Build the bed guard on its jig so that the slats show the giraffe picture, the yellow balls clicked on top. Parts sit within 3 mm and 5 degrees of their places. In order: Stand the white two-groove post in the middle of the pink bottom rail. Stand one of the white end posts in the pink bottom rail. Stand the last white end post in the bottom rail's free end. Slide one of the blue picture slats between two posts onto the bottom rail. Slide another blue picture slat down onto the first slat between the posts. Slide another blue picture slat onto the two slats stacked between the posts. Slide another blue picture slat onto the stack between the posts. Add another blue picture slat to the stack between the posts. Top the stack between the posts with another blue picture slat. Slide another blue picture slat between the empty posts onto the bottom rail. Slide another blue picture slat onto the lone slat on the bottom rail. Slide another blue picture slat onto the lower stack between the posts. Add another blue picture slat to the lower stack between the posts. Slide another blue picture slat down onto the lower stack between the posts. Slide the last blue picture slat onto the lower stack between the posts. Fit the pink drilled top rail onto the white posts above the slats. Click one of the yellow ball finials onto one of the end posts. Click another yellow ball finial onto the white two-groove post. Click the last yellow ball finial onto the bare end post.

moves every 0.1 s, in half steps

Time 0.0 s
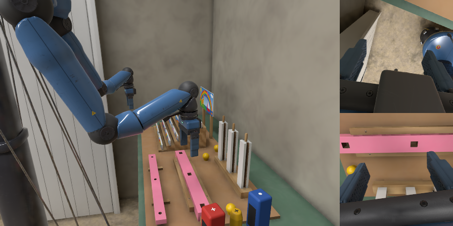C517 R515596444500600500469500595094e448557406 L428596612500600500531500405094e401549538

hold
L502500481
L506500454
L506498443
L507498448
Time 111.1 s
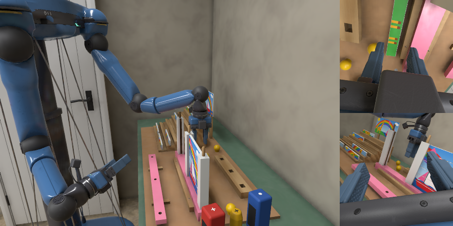C517 R453595427558481579564451441094e370583439 L531608482500600500401500485040e459564514

hold
hold
hold
L506530487
L509562472
L511586461
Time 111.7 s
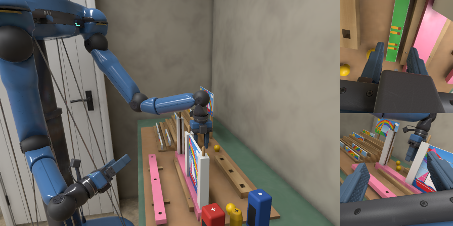C517 R453595427558481579564451441094e370583439 L532614479500600500401500485040e460563512

L511596455
L511580461
L507556474
L504528487
hold
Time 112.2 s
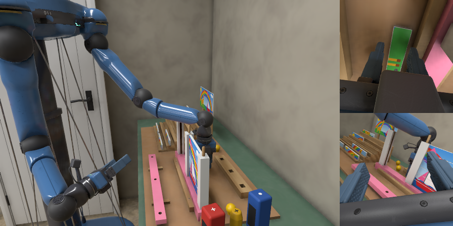C517 R453595427558481579564451441094e370583439 L535633471500600500401500485040e465557506

hold
hold
hold
L500502500
L498506500
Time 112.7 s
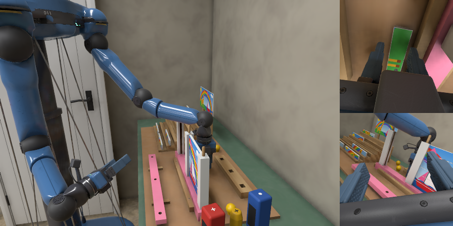C517 R453595427558481579564451441094e370583439 L535633471500600500401500485040e465557507

L498510500
L496510501
L498510500500502498500
L498510500
L496510501500500500500
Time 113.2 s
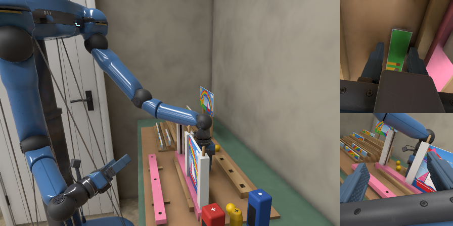C517 R453595427558481579564451441094e370583439 L534636471501600499401501486040e465557507

L496510501
L498510500
L498512500
L498512500
L498512498
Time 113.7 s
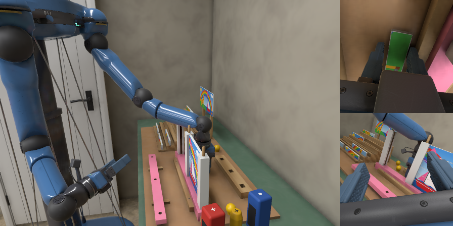C517 R453595427558481579564451441094e370583439 L534639471501600499401501486040e465557506

L498510498
hold
L498502500
L498502500500500500460
hold
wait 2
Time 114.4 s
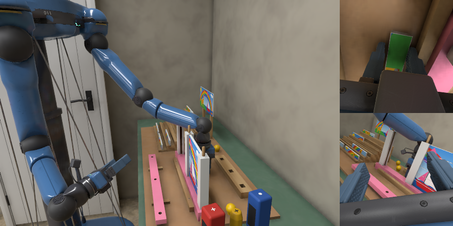C517 R453595427558481579564451441094e370583439 L534640471501600499401501486032e466556506

hold
hold
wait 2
L500476500
L500450502
L504438509502498498500
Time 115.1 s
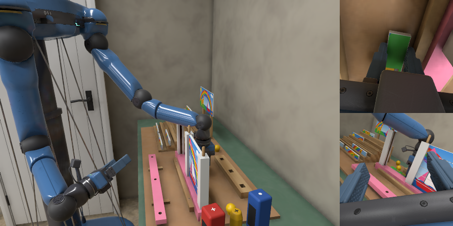C517 R453595427558481579564451441094e370583439 L534634471501600499401501486031e464558507

L509438525505498493500
L521434555507494482500
L531432584511490473500
L534430597514488467500
L532428602515488462500
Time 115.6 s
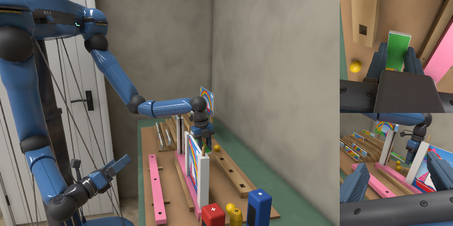C517 R453595427558480579564451441094e370583439 L539618485517598506404518480031e455567515

L531428606515488454500
L530428608518488447500
L528428611520488439500
L524428611521488433500
L514432609520488429500
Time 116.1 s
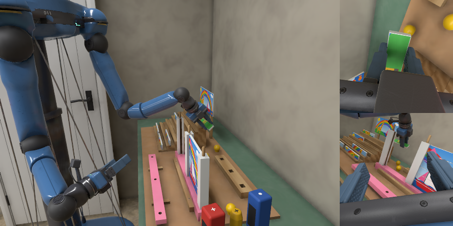C517 R453595427558480579564451441094e370583439 L547598514559577524427564477031e437578526

L500442604520492429500
L465476580518502435500
L431512552515512444500
L423534521512516457500
L428546496510516467500
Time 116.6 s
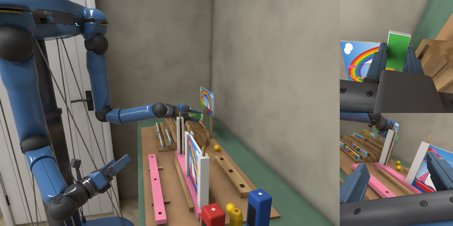C517 R453595427558481579564451441094e370583439 L538591536591528532475596489031e404583537

L436554484507516474500
L444554476506516480500
L452552473507514484500
L456548474505512485500
L463538477503512485500
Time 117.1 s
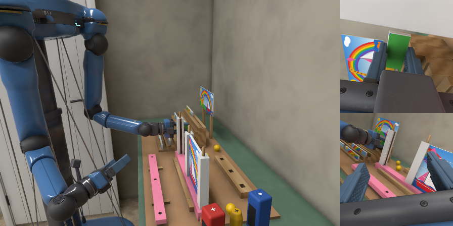C517 R453595427558481579564451441094e370583439 L522605531598506520494600498031e390581541

L472528483502510489500
L486512491
hold
L502498500502500500500
hold
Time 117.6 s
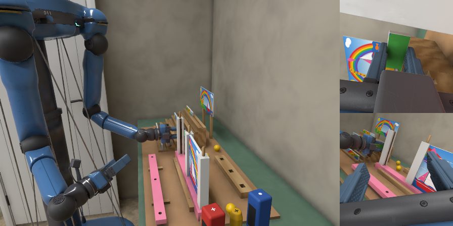C517 R453595427558481579564451441094e370583439 L517610528599500514501600500031e388580542

hold
L498508500
L498518500
L498522500500502498500
L500518500
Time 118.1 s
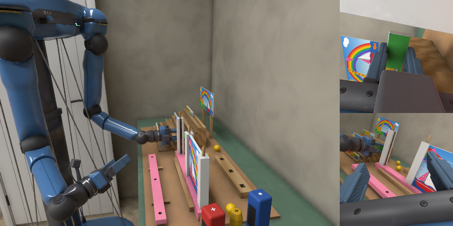C517 R453595427558481579564451441094e370583439 L516614528599499514501600500031e389581542

L500510500
hold
hold
L500500500
L500504500
L500504500
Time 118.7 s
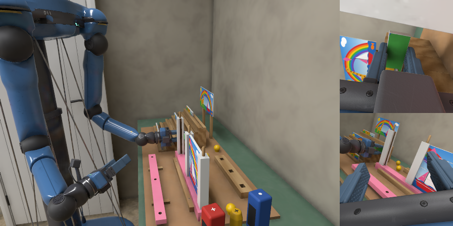C517 R453595427558481579564451441094e370583439 L517615528599499513501600500031e390581541

L500506500
L500506500500500502510
L498504500500500502509
hold
L500502500498500500500
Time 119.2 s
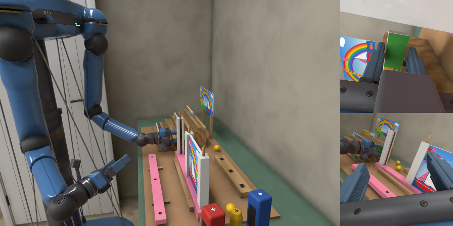C517 R453595427558480579564451441094e370583439 L516617528599499513501600500041e390581541

hold
hold
hold
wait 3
L469500496
L439500492
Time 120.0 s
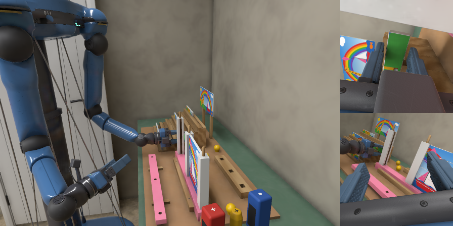C517 R453595427558481579564451441094e370583439 L514617527599499513501600500040e388580542

L435500492
L448498494
L471498498
hold
hold
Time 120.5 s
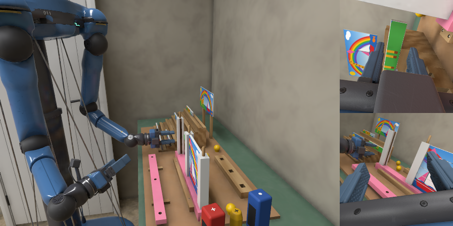C517 R453595427558480579564451441094e370583439 L503616526599499513501600500040e382578548

hold
R498500498 L500502500499500515500
R497502495500502500500 L498502500496500531500
R496502493 L498500500495500536500
R497502495 L498498500494500534500
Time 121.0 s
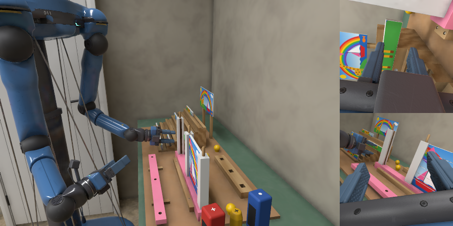C517 R453595426559480578563451440094e370583439 L503617526598518513483598497040e378577550

L498500498494500534500
L498500498494500534500
L498502500494500534500
L496502499496500540500
L494500499493500548500
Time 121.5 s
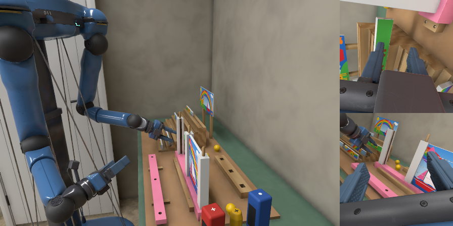C517 R453596425559481578563451440094e370583439 L502617526586549512451587492040e378577547

L491500496492502553500
L489500494491502559500
L487498494489502567500
L487496496487502570500
L485492497489502569500
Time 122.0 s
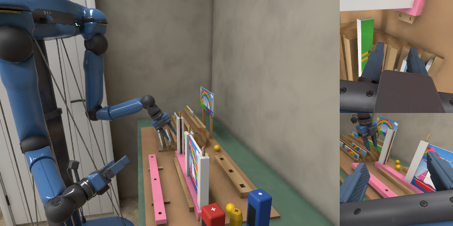C517 R453596425559481578563451440094e370583439 L499616525545589504412545486040e396582538

L485492497492500563500
L487492498494500550500
L490494502496500531500
hold
hold
